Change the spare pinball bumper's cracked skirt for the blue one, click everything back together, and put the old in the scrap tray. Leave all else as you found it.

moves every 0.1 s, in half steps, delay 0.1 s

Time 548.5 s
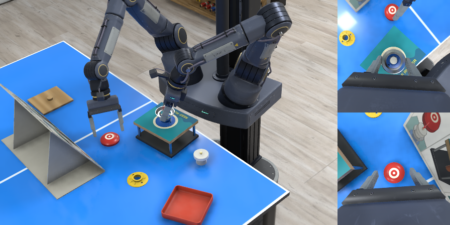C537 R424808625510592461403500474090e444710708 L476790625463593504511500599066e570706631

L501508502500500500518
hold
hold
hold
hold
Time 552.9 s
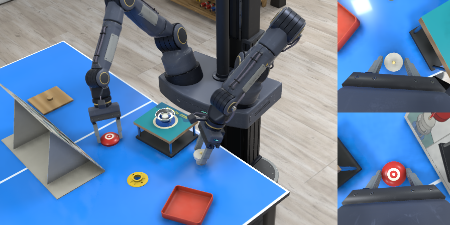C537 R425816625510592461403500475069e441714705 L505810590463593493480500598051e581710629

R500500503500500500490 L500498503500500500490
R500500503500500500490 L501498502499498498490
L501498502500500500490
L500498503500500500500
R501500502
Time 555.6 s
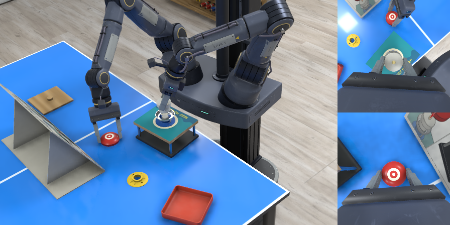C537 R425816625510592462403500475068e441714705 L475779625463593504511500599050e572705634

hold
L503500500
hold
hold
L501512502
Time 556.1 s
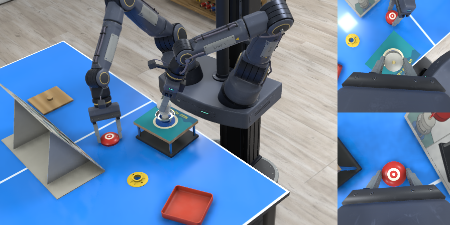C537 R425816625510592462403500475068e441714705 L476780625463593504511500599050e572705634

L501524502
L501526502
L502522503
L501520502
L501518502
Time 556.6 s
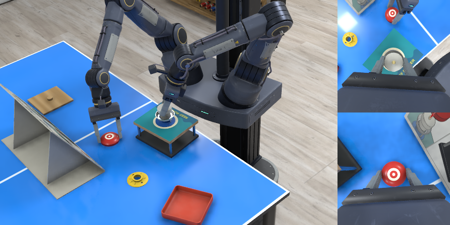C537 R425816625510592462403500475068e441714705 L476786625463593504511500599050e571706632

L501516502
L501518502
L501518502
hold
hold
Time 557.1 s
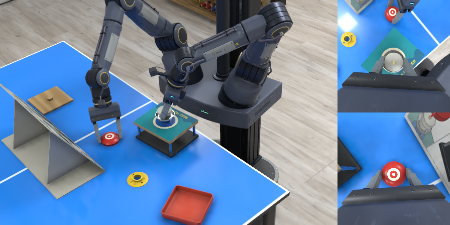C537 R425816625510592462403500475068e441714705 L476787625462592504511500599050e571706631

L501510502
L501504502
L501500502
L501498502
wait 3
L501500502
L501502502502500499520
hold
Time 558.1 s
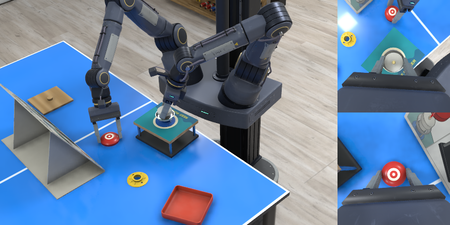C537 R424816625510592462403500475068e441714705 L476787625463593504511500599050e571706631

hold
L500502503500500500500
hold
hold
hold
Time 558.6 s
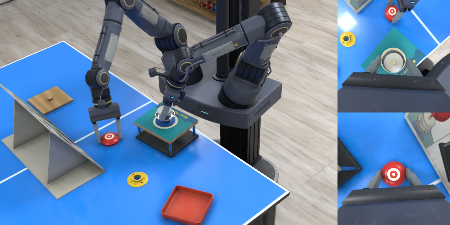C537 R424816625510592462403500475068e441714705 L475788625463593504511500599070e570706631

R501482502500498500500 L501480502
R501460502 L501458502500500500482
R507430503498494501500 L499434498e512494514
R516408501500490500500 L492424489e506498505
R527400500500488500500 L475446461500500503500e487510478
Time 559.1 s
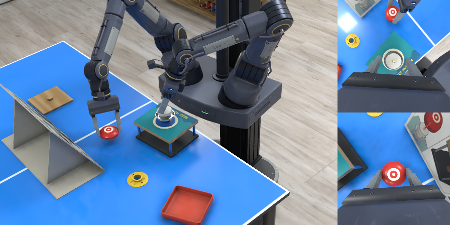C537 R426803625512592462404500471068e444709710 L475775624463593504511500599056e572705634

R539404500500488500500 L457480435501500504500
R555414498500488500500 L448514419
R572422498500488500500 L446532413500500503500
R585436499500488500500 L449542414
R593448500502488499500 L452546414498500504500e450556440
